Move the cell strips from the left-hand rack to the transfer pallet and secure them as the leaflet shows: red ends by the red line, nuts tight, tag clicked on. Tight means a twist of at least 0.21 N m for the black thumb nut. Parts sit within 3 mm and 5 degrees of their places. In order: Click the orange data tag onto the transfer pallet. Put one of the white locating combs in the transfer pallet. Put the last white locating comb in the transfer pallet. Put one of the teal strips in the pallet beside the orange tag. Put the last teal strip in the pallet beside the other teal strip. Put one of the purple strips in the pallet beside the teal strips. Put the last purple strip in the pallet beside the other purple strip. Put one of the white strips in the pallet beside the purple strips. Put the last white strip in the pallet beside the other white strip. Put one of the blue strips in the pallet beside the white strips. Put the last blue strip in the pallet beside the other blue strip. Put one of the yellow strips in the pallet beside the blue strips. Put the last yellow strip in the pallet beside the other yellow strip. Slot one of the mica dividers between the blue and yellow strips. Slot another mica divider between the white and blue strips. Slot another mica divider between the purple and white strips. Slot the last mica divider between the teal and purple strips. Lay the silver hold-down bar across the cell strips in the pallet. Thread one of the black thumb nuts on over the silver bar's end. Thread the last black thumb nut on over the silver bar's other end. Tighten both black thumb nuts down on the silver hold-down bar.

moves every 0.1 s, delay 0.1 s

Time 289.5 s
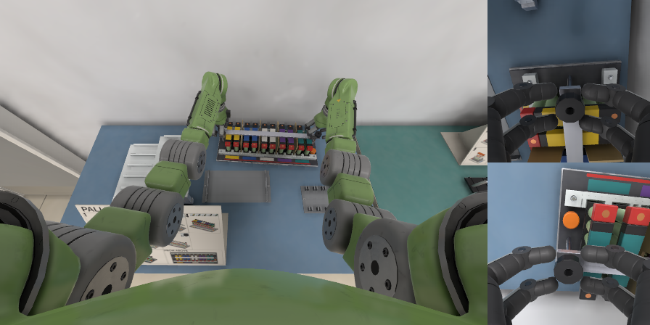C562 R583678380500600500401500484023t519481631i518519630m482520630r482481631e564611304 L475678388499600500506500600023t519519630i518481630m482481630r482519630e462609312 E500562

R499498498501442500500e500492501 L500498499500442500500
R499499498501442500500 L499500498500442500500
R499499498500443500500 L499499498500442500500
R499499499500443499500 L499499497500442499500
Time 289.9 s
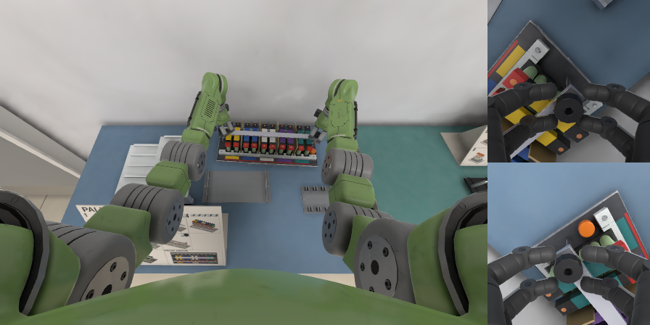C562 R583679380500600501449501414023t519481631i518519630m482520630r482481631e564609304 L475679388499600499427500569023t519519630i518481630m482481630r482519630e462610312 E500562

R499498499500443500500 L499498498501442500500
R499498498500442500500 L499499498500442500500
R500498499501442500500 L499499499500442500500
R499499498500443500500 L499499498500442500500
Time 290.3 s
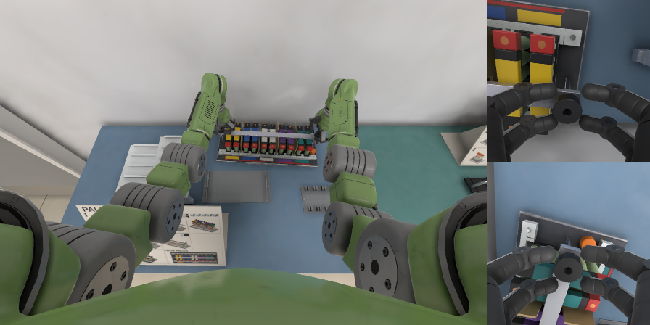C562 R583678380499600500532501405023t519481631i518519630m482520630r482481631e564607305 L476679388500600499401500488023t519519630i518481630m482481630r482519630e462612311 E500562

R499499498500443500500e501488505 L499499498500442500500e500500501
R499498499501442500500e501492504 L499499498501442500500
R499498498500443500500 L499499498501442500500
R499498498500443500500 L499499498500442499500
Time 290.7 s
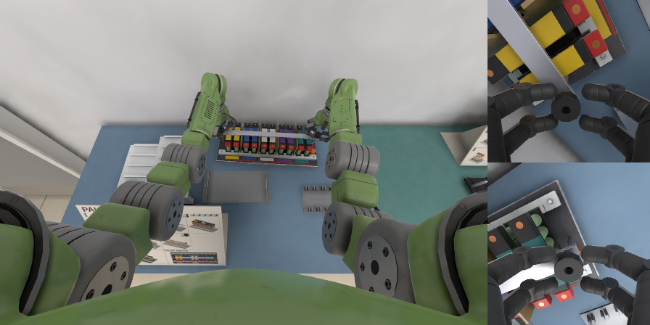C562 R583678380499600500593501464023t519481631i518519630m482520630r482481631e564603305 L475678388500600500446500416023t519519630i518481630m482481630r482519630e461613311 E500562

R499498499500446500500t500504500i500498500m500497500r500503500e500501503 L499498499500447499500t500497500i500502500m500502500r500498500e499496503
R499499498500467500500t500506500i500495500m500495500r500505500 L499499498500467500500t500495500i500505500m500505500r500495500
R500499498500489500500m500495500r500505500 L500499498500488500500
Rt500503500i500495500m500495500r500505500 Lt500497500i500502500m500505500r500495500
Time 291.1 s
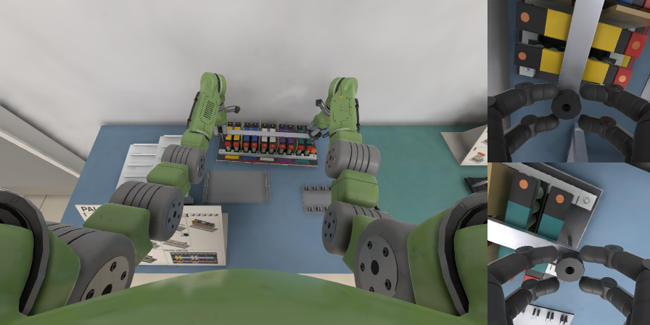C562 R583678380499600499594501534017t519484631i518518630m482517631r482483631e564603306 L475678387500600500515500401018t519517630i518483630m482483630r482517630e461613311 E500562

R499499499500500500500t500502500i500495500m500495500r500505500 Lt500497500i500499500m500505500r500495500
Rt500503500i500495500m500496500r500504500
Rt500499500i500499500m500499500r500501500 Lt500497500
Rt500504497i500492495m500492495r500508495 Lt500500499i500505498m500503498r500497498
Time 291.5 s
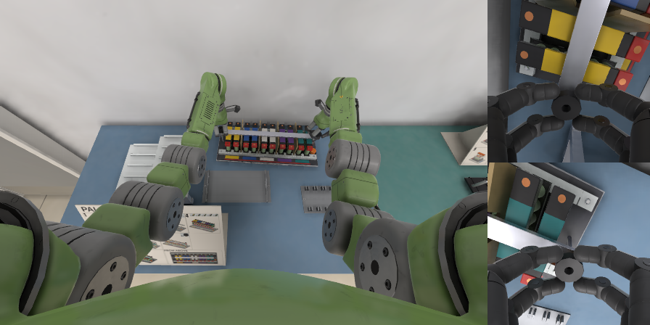C562 R583678380499600499593501536009t519488631i518512631m482512631r482488631e564602306 L475678387501600500517500401013t519513630i518483631m482489631r482511630e461613311 E500562

Rt500509493i500485490m500485490r500515490 Lt500494496i500513494m500511494r500489494
Rt500510493i500483489m500484489r500516489 Lt500491494i500517491m500516490r500485491
Rt500510494i500482489m500485491r500516491 Lt500494496i500514493m500510494r500491495
Ri500483490r500515491 Lt500494497i500514493m500510495r500493497
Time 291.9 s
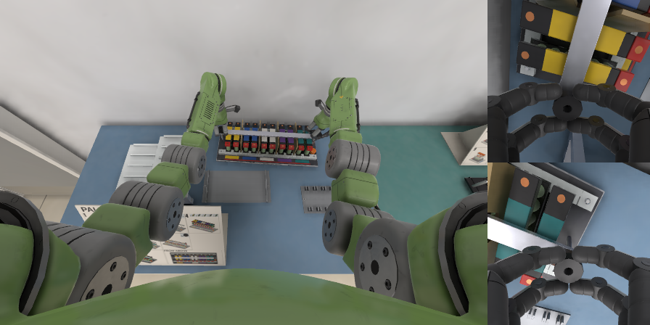C562 R583678380499600499594501535005t519490629i518511629m482508628r482491628e564603305 L475678387501600500517500401009t519511629i518486630m482493629r482505627e461613310 E500562

R498497498500504500500t499507496i500485492m500487493r500514493 L499499497500504500500m500509495r500492496
R499498498500523500500t499506497i500486493m500489494r500512494 L499499497500523500500
R499498498501543500500t499504498i500489495m500491496r500509496 L499499497500543500500i500512493m500508495r500493495
R498499498500553500500t500503498i500491496m500493497r500507497 L499499496500553500500t499496498i500510495m500505497r500495497
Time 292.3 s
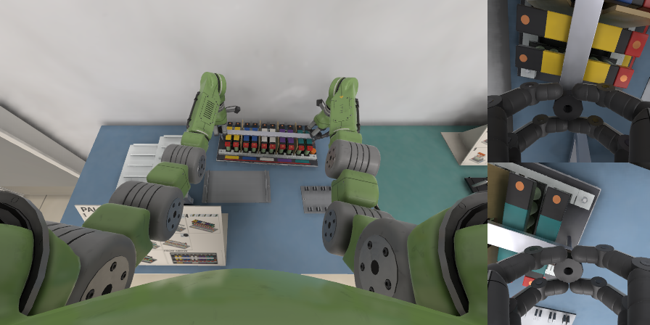C562 R583678380499600499598501521003t519491629i518510630m482508629r482492629e564603305 L475678388501600500503500400008t519510629i518486630m482494628r482505628e461613311 E500562

R498499498500555500500t500502499i500493497m500495498r500506498 L499499496500555500500t499498499i500508496m500504498r500497498
R499499498500554500500t500501500i500495498m500497499r500504499 L499499496500556500500t500499499i500507497m500503499r500499499
R499499498500554500500m500498499r500503499 L499499496500556500500t500499499i500505497m500502499r500501499
R499499498500555500500t499501499i500496498 L500500496500555501500t500500499m500501499
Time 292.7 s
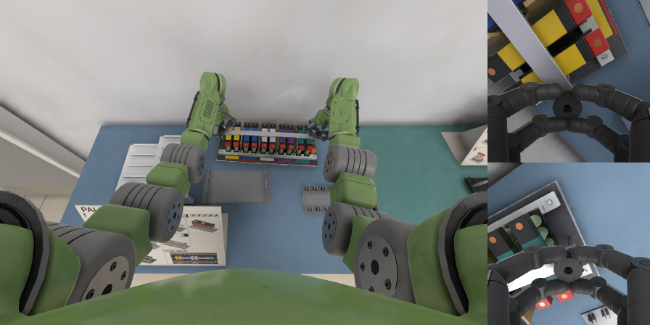C562 R583677379499600500583501444004t519491630i518511631m482508630r482492630e564607304 L475678388501600500430501429008t519510630i518486631m482493629r482505628e461612311 E500562

R499499498500555500500t499500500i500497499m500499500r500502500 L500500496500555501500i500505497r500501500
R499499498500555500500 L500500495500556500500
R499499498500554500500m500499500r500501500 L499499495500555500500t500498499i500507496m500503498r500497498
R499499498500554500500i500498499 L499499495500555500500t500497498i500508495m500504497r500495497
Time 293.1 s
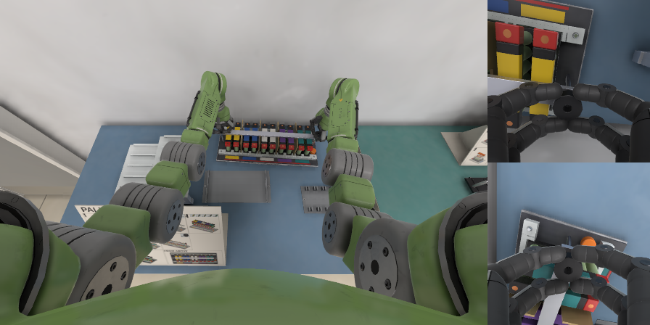C562 R583677379499600501514501401004t519490631i518511631m482508630r482492630e564610303 L475678388500600500400500504009t519511629i518486630m482493629r482506628e461610311 E500562

R499499498500555500500 L499499494500555500500t500496498i500509495m500505497
R499499497500555500500m500499500 L498499494500555500500t500495498i500510495m500506497r500493497
R499499497500554500500 L498499495500556500500
R499499497500554500500 L497499495500556500500i500509496
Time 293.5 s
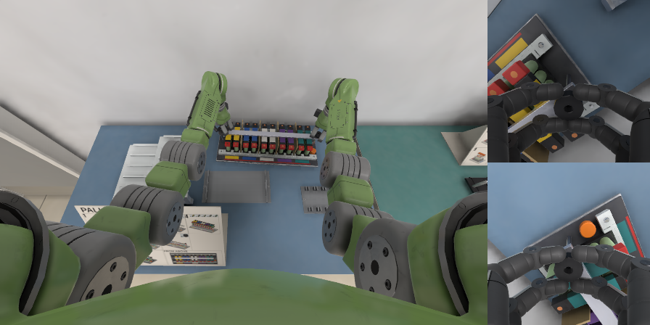C562 R583677379500600501437501422004t519490631i518511631m482509631r482492630e563613302 L476678387500600499435500576008t519511629i518487630m482494628r482506628e462609311 E500562

R499500497500555500500 L497499495500555500500i500508496r500495498
R499500497499555500500 L497500496500555500500t500496498i500507496m500504498
R499499497499555500500 L497500496500555500500i500506497m500503499r500497499
R499500497500555500500 L497500496500555499500t499497499i500505497m500502499
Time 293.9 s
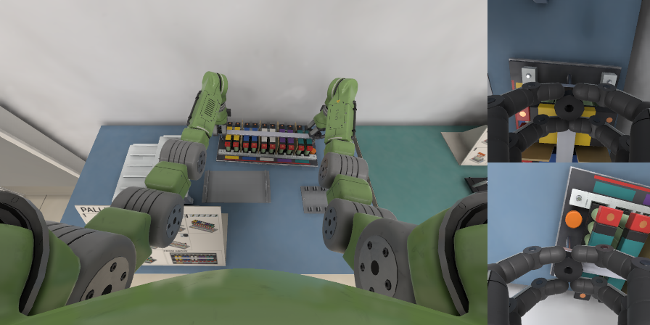C562 R583678380501600500400501494004t519490631i518511631m482509631r482492630e563614304 L476678387499600499512501599007t519511630i518488631m482495629r482507628e462608311 E500562

R499500497500555500500 L497500497500555499500i500504498m500501499r500498500
R499500497500554500500 L497500497500555500500t500498499
R499500497500554500500 L497500497500555500500i500503498m500501499
R499500497500555500500 L498500497500556500500
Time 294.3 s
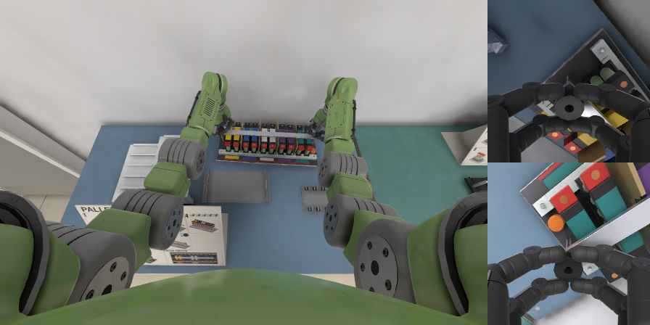C562 R583678380501600500428501569005t519490631i518511631m482509631r482492630e563615304 L476678388499600500581501558008t519512630i518488631m482494629r482507629e462607311 E500562

R498500497500555500500 L498500497500556500500
R498500497500555500500 L498500497500555500500
R498500497500555500500r500500501 L498500497500555500500
R498500497500555500500t500498500i500501500m500502500r500498501 L498500497500555500500t500499500i500501500m500501500r500499500
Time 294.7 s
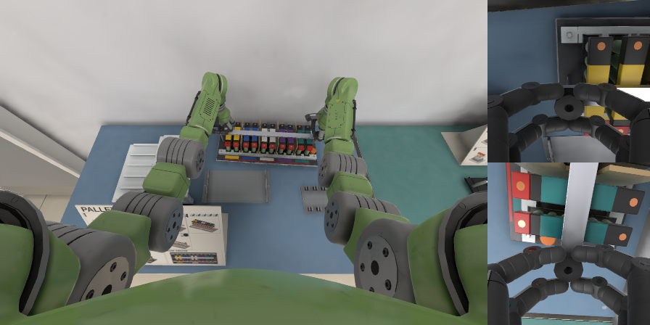C562 R583678380500600499502501600005t519490631i518511631m482509631r482492630e564616305 L475678388499600501598501480008t519511630i518487631m482493629r482507629e462605311 E500562

R498500497500550500500t500494501i500505500m500507500r500493501 L498500497499552500500t500501500i500499500m500499500r500501500
R498500497500531500500t500491501i500508500m500509500r500490501 L499500497499533500500t500502500r500502500
R499499498500511500500t500493500i500507500m500508500r500490500 Lt500503500i500499500m500498500r500503500
R500498499500502500500i500505500m500506500r500494500 L499500497500502499500t500503500i500498500m500497500r500503500
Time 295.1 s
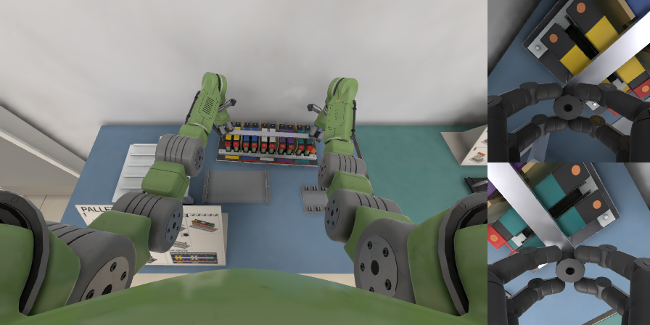C562 R583678380500600499565501576014t519484631i518515631m482514630r482486631e564617305 L475678388500600501563501422011t519512630i518486631m482493630r482508629e462603312 E500562

Ri500502500m500502500r500498500 Lt500506500i500495499m500491500r500508500
Li500493499m500488500r500509501
Lm500491501
Li500498500m500496501r500504501
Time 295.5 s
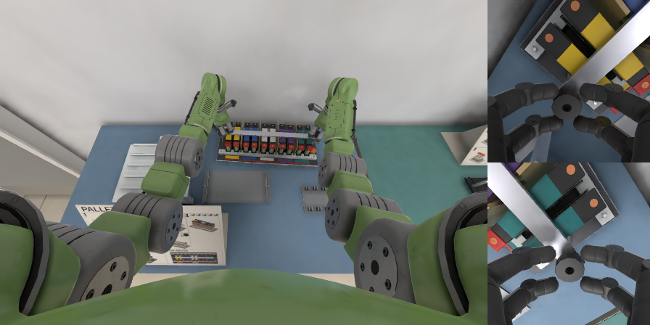C562 R583678380500600499566501575023t519481631i518519631m482519631r482481631e564616305 L476678387500600500561500421021t519518630i518481630m482485629r482515629e461603311 E500562

Lt499500500i500502500r500502501
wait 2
R498499498
R497498498
hold
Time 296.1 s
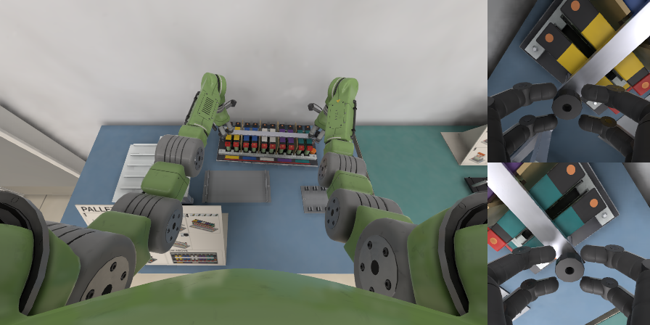C562 R583678380500600499566501575023t519481631i518519631m482519631r482481631e564616305 L476678387500600500561500421022t518519630i518481630m482481630r482519630e461603311 E500562

hold
hold
R500499498500475500500 L499499499500475500500
R500499498500451500500 L499499499500451500500
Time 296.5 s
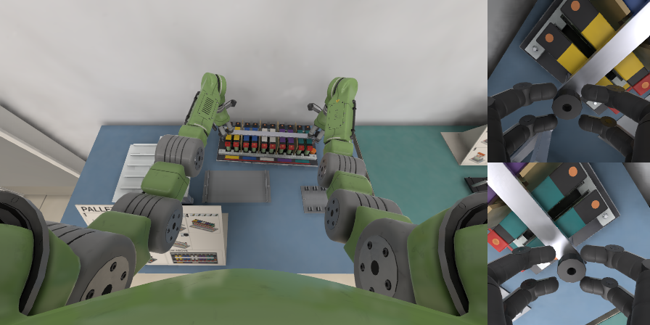C562 R583678380500600499562501578023t519481631i518519631m482519631r482481631e564616305 L476678387500600500565500424022t518519630i518481630m482481630r482519630e462603311 E500562

R499499499500442500500 L499499498500442500500
R499499499500441500500 L499498498500441500500
R499499498500442500500 L499498499500441500500
R499499498500442500500 L499499499500441500500
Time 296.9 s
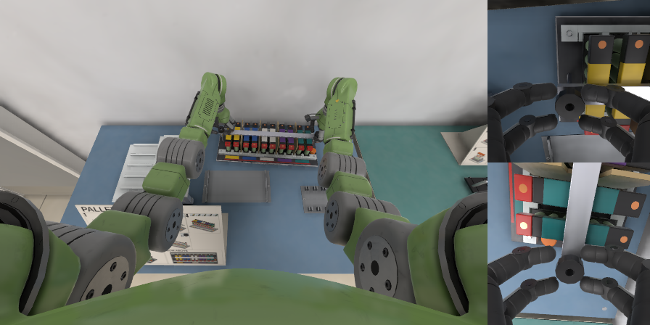C562 R583678380500600499480501598023t519481631i518519631m482519631r482481631e564616305 L475678387500600500600500501022t518519630i518481630m482481630r482519630e462606311 E500562

R499499499500441500500 L500500498500442500500
R500499499500441500500 L500499498500442501500
R500498499500442500500 L499498499500441501500
R499499498500442500500 L499499499500441500500
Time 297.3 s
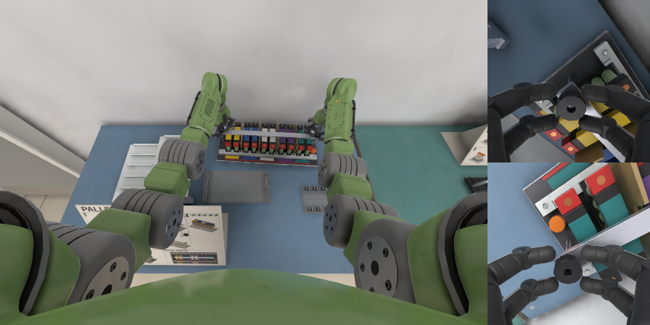C562 R583678380501600500417501556023t519481631i518519631m482519631r482481631e563615305 L476678388499600500571501571022t518519630i518481630m482481630r482519630e462608311 E500562

R499499498500441500500 L499499498500441500500
R499499499500441500500 L499498499501441500500
R500498499500442500500 L499499499501441500500
R500499498500442500500e501493501 L499500498500442500500
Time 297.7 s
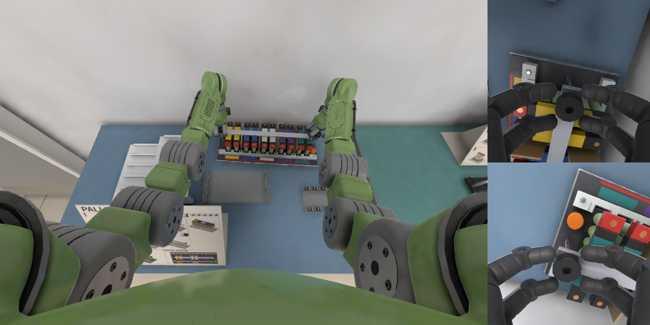C562 R583678380500600500408500461023t519481631i518519631m482519631r482481631e563614304 L475678388500600500478500598022t518519630i518481630m482481630r482519630e462609312 E500562

R500499499501442500500 L500498499500442500500
R499499499501442500500 L500498499500441500500
R499499498500441500500 L499499498500441500500
R499499499500441500500 L499499498500441500500
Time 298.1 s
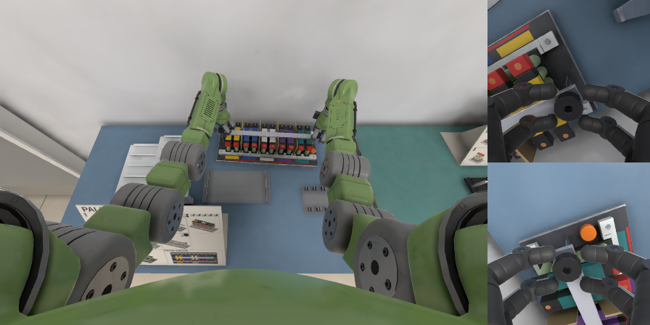C562 R583678380500600501472501404023t519481631i518519631m482519631r482481631e564612304 L476678388500600499410500544022t518519630i518481630m482481630r482519630e462610312 E500562

R499499499500442500500 L499499499500442500500
R500498499501442500500 L499499499500442500500
R500499498501441500500e501489503 L499498499501441500500e500499503
R499499498500441499500 L499499498501441500500
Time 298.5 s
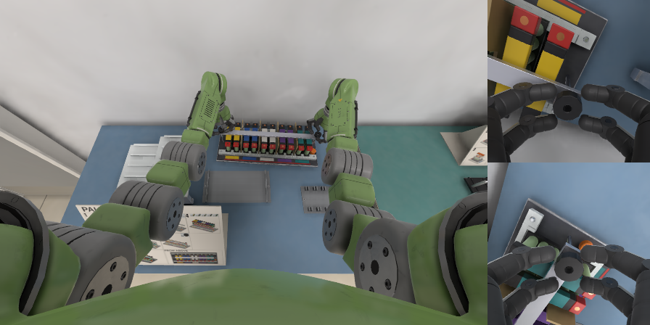C562 R583678380499600501557501418023t519481631i518519631m482519631r482481631e564610305 L476678388500600499409500459022t518519630i518481630m482481630r482519630e462611312 E500562

R499499498500442500500 L499499498500441499500
R499499499500442500500 L499499498500441499500
R500499499500441500500 L499499499500442500500
R499499499500445500500t500504500i500497500m500497500r500503500 L499499499500446500500t500497500i500502500m500502500r500497500
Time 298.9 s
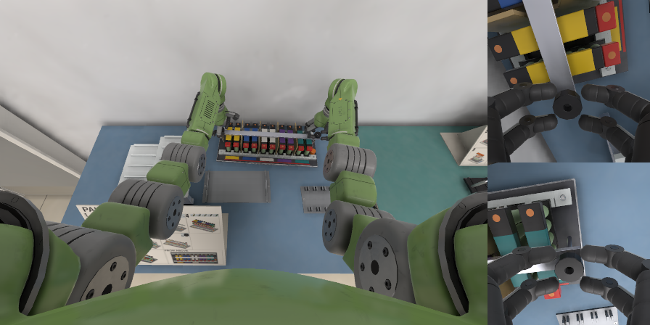C562 R583679380499600500598501481023t519481631i518519631m482519631r482481631e564606306 L475679388501600500465500407022t518519630i518481630m482481630r482519630e461612312 E500562

R500498499501466500500t500506500i500495500m500495500r500505500 L499498499501466500500t500495500i500504500m500505500r500495500
Ri500495500m500495500r500505500 L499499498501488500500i500504500r500495500
R499499498500499500500t500504500i500495500m500495500r500505500 L500499498500498500500t500497500i500504500m500505500r500495500
Rt500503500i500495500m500495500r500505500 Lt500497500i500504500m500505500r500495500
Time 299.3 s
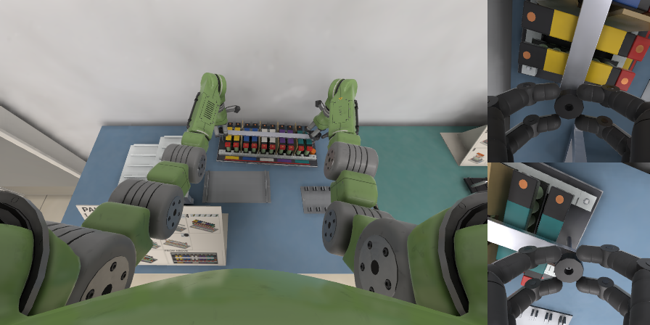C562 R583679380499600500594501533012t519486631i518515631m482514631r482486631e564605306 L475679388501600500516500401014t518515630i518484630m482485630r482514631e461613311 E500562

Rt500503500 Li500504500m500504500
Rt500502498i500494497m500495497r500505497 Lt501500500i500504500r500498500
Rt500507494i500486491m500486491r500514491 Lt500496497i500507496m500507496r500492495
Rt500511491i500480485m500481486r500519486 Lt500491493i500514490m500515490r500484489
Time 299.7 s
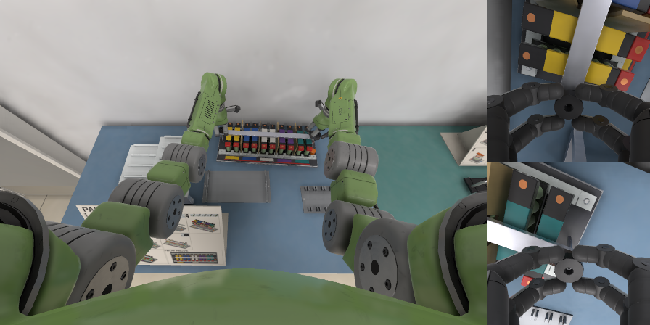C562 R583679380499600499595501533006t519489630i518511631m482510630r482490630e564604306 L476679388500600500516500401009t519513630i518488630m482489630r482511631e461613312 E500562

Rt500508494i500483488m500485490r500516489 Lt500490494i500515490m500515490r500484489
Rt500506496i500485490m500488492r500514491 Lt500493496i500512493m500510494r500488493
Rt499504497i500487492m500490494r500512493 Lt500492497i500513494m500511495r500488494
R498498498500503500500t499503498i500489493m500491495r500510494 L499498498500504500500t500493497i500512494m500510495
R498498498500523500500t500502498i500490494m500493496r500509495 L499498498500523500500t500494497i500511494r500489494
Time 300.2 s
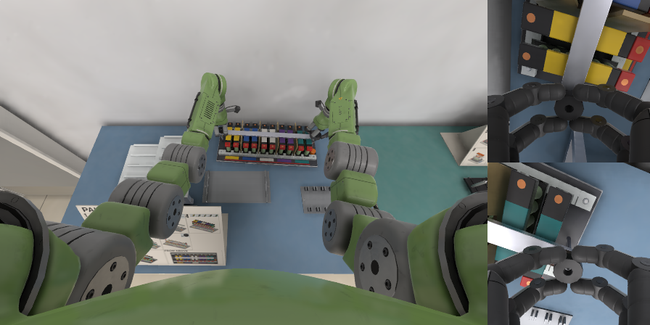C562 R583679380499600499595501533004t519491629i518511630m482509629r482490630e564605306 L475679388501600500516500401006t519511629i518489630m482492629r482508629e461613311 E500562

R498498498500544500500i500492495r500508495 L499499498500543500500t500495497i500510495m500508496r500490495
R498498498500553500500t500502499m500494497r500507496 L499499498500553500500t500496498i500509496m500507497r500492496
R498498498500555500500t499501499i500493496m500495497 L499499498500555500500i500508496m500506497
R498498498500555500500r500506496 L498499498500554500500i500507497r500493497
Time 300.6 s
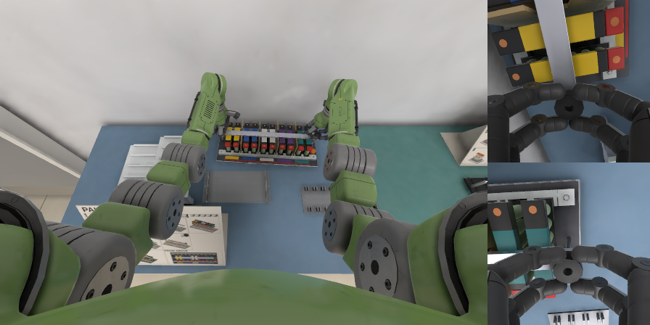C562 R583679380499600499598501480004t519490629i518511630m482509629r482490630e564607305 L475679388501600500463500407006t519510630i518489630m482492630r482508630e461612311 E500562

R498498498501556500500 L498499498500554500500t500497499i500506497m500504498r500494497
R498498498501555500500 L498499498500555500500t500498499i500505498m500503499r500495498
R498498499500555500500t500502499 L498499498500555500500i500504498m500502499r500496498
R498498499500555500500 L498499498500555500500t500499500i500504499r500497499
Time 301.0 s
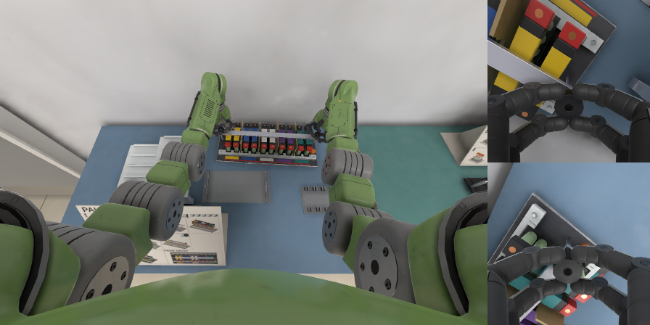C562 R583679380499600501551501414004t519490629i518510630m482509629r482490630e564610304 L475679388500600500406500465006t519510630i518488631m482492630r482508630e461611312 E500562

R499498499500554500500i500492495m500494497r500508496 L498500498500555500500i500504499m500501499r500498499
R499498499500554500500 L498500498500554500500i500503499
R499498499500555499500 L498500498500554500500m500501500
R499498499500555500500 L498500497500555500500
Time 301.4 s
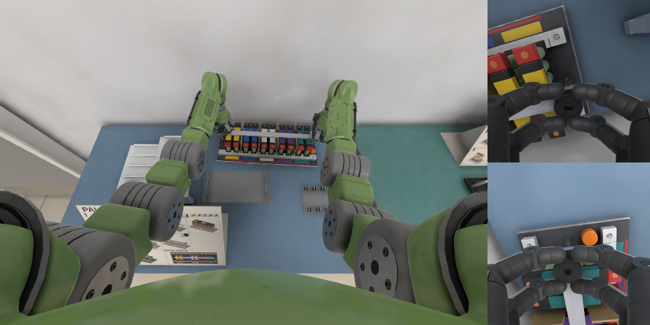C562 R583679380499600501471501404004t519490629i518510630m482509629r482490630e564612304 L475679388500600499411500545007t519511631i518488631m482491630r482508631e461610312 E500562

R499498499500555500500 L498500497500555500500t499500500m500501500r500499500
R499498499500555500500 L498500497500555500500
R499498498500554500500 L498500498500554500500
R499498498500554500500 L498500498500554500500i500502499
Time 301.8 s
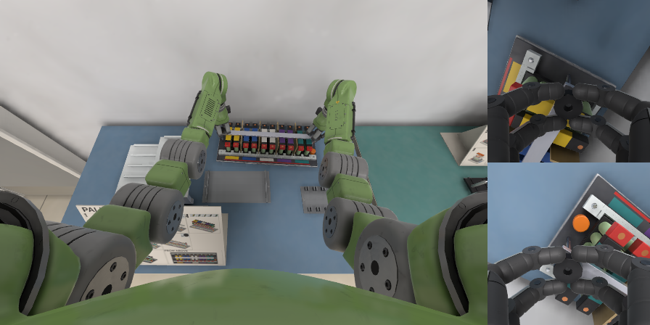C562 R583679380500600501410501457004t519490629i518510630m482509629r482490630e563614304 L476679388499600499473501596007t518511631i518488631m482491631r482508631e462609312 E500562

R499498498500555500500i500493496m500495497r500507496 L498500498500555500500
R499498498500555500500 L497500498500555499500
R499498498500555500500r500506496 L497500498500555499500
R499498498500554500500t500501499 L497500498501555500500t500499499
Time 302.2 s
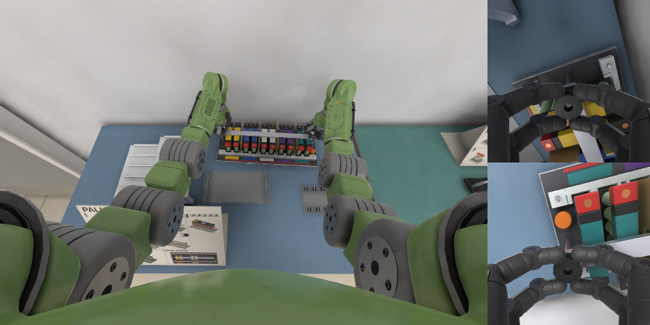C562 R583679380501600500407501537004t519490629i518510630m482509629r482490630e563615304 L476679388499600499552501585007t518511631i518488631m482491631r482508631e462608312 E500562

R499498497500554500500i500494496 L498500498501555500500m500502499
R499498497500555500500 L498500498500554500500t500498499i500503499r500498499
R499498497500555500500 L498500499500554500500m500503499
R499498497500555500500i500493495 L498500499500555500500
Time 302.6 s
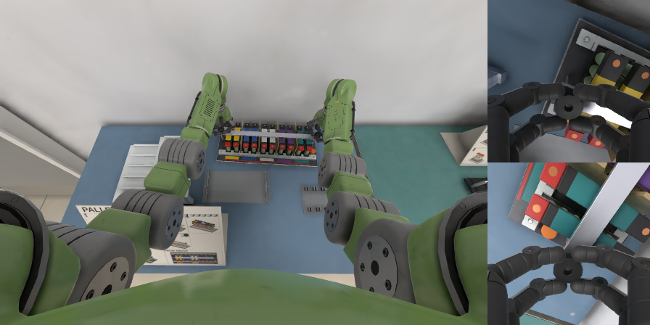C562 R583679380500600499464501593005t519490629i518511630m482509629r482490630e563616305 L476679388499600500598501519007t518511631i518488631m482491631r482508631e462607311 E500562

R498498497500555500500 L498499499500555500500m500502499
R498498498500555500500t500499500i500496497m500499498r500503498 L498500499500555500500t500499500i500501500m500501500r500499500
R498498498500551500500t500494502i500503499m500505500r500496500 L498500498500551499500t500501500i500499500m500499500r500501500
R498498498500531500500t500492503i500508501m500509502r500491501 L498500498500532499500t500502500i500498500m500498500
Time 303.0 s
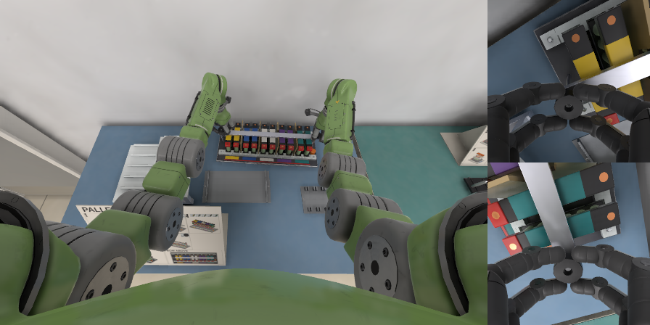C562 R583679380500600499545501589005t519490629i518511630m482509629r482490630e564616305 L475679388500600501580501441007t518511631i518488631m482491631r482509631e461605312 E500562

R498498498500511500500t500492502i500508501m500509502r500490501 Lt500502500i500498500m500497500r500502500
Rt500496500i500506501 Lt500503500i500497500m500497500r500503500
Rr500498500 Lt500507501i500494500m500492500r500508500
Ri500501500 L499499498t500509501m500491500r500511500
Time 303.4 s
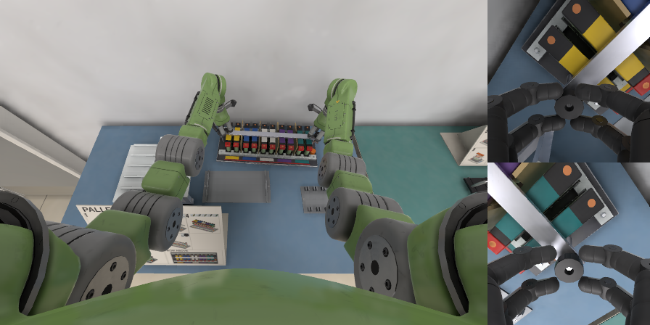C562 R583679380500600499568501573021t519481631i518518631m482518631r482481630e564617305 L476679388501600501561500420011t518513630i518486631m482489630r482510630e462604312 E500562

Lt500505500m500494500
Lt500500499r500503500
hold
R499499498500496500500 L500499499500496500500
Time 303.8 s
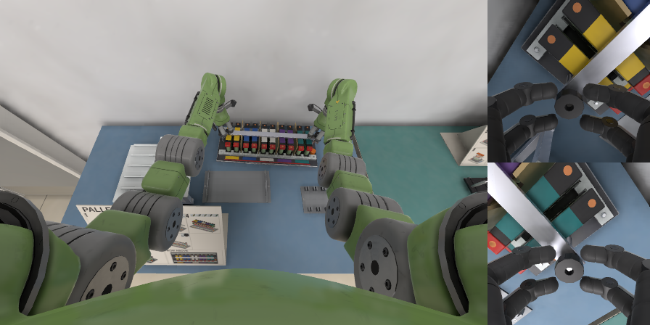C562 R583679380500600499568501573023t519481630i518519631m482519631r482481630e564617305 L475679388501600501561500421023t518520631i518481631m482481630r482520630e461604312 E500562

R499499498500477500500 L500499499500477500500
R499499499500457500500 L499499498500457500500
R499499499500447500500 L499499498500448500500
R499498499500445500500 L499499498500446500500
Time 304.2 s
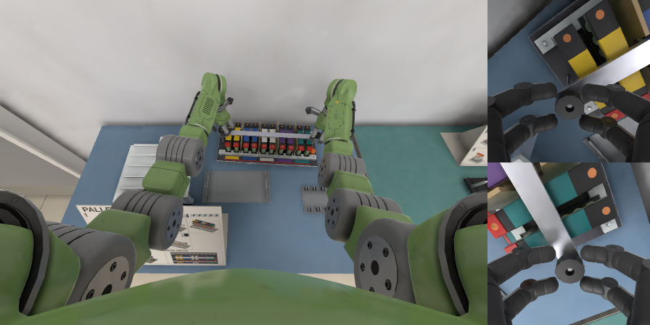C562 R583679380500600499540501592023t519481630i518519631m482519631r482481630e564616305 L475679388500600500584500445022t518519630i518481631m482481631r482519630e462605312 E500562

R499499498500445500500 L499499498500445500500
R500498499500446500500 L499499498500445500500
R499499498500446500500 L499499499500446500500
R499499498500445500500 L500499499500446500500
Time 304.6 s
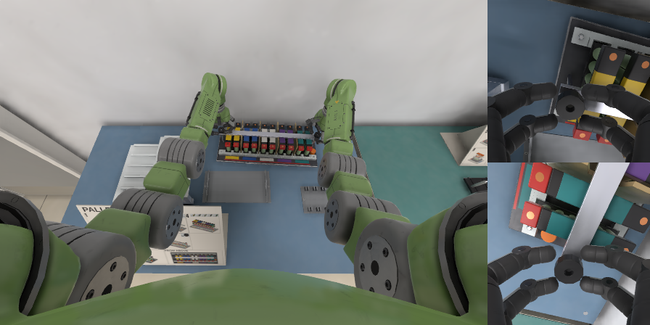C562 R583679380501600499459501591023t519481630i518519631m482519631r482481630e564616305 L475679388500600500597500525022t518519630i518481631m482481631r482519630e462607312 E500562

R499499498500445500500 L500499498500445500500
R500498499500445500500 L499499498500445500500
R500499498500445500500 L499499498500446500500
R499499498500445500500 L499498499500446501500
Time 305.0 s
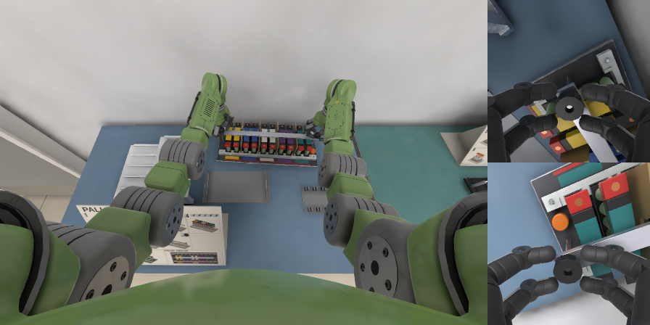C562 R583679380501600500405501531023t519481630i518519631m482519631r482481630e564615305 L475679388500600500547500588022t518519630i518481631m482481631r482519630e462609312 E500562

R499499499500446500500 L499499498500445500500
R499499499500446500500 L499499498500445500500
R499499498501445500500 L499499498500446500500
R499499498501445500500 L500499499500446500500
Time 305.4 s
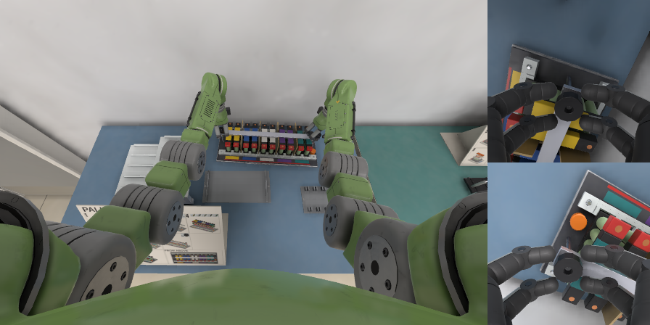C562 R583679380500600500413500451023t519481630i518519631m482519631r482481630e564614305 L475679388500600499467500594022t518519630i518481631m482481631r482519630e462610312 E500562

R500498499500445500500 L500499498500445500500
R500498499500446499500 L499499498500445500500
R499499498500446500500 L499499498500446500500
R499499498500445500500e501490503 L499499499500446500500e500500502
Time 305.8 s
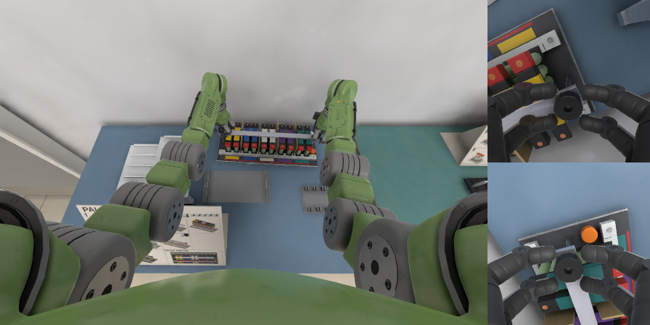C562 R583679380500600501477501403023t519481630i518519631m482519631r482481630e564613304 L476679388500600499408500540022t518519630i518481631m482481631r482519630e462611312 E500562

R499499499501445500500 L499499499500445500500
R499499499501445500500 L499499498500445500500
R499499498500445500500 L499499498501446500500
R500498498500445500500 L499499498501446500500
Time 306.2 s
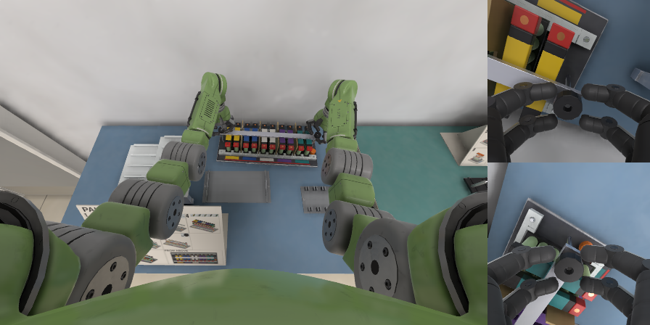C562 R583679380499600501556501417023t519481630i518519631m482519631r482481630e564610305 L476679388500600499409500460022t518519630i518481631m482481631r482519630e462611312 E500562

R500498498500446500500 L499499498500445500500
R499499499500446500500 L499498499500445500500
R499499499500445500500 L499499499500446500500
R499498499500449500500t500503500i500497500m500497500r500503500 L499500498500449500500t500496500i500504499m500503500r500497500
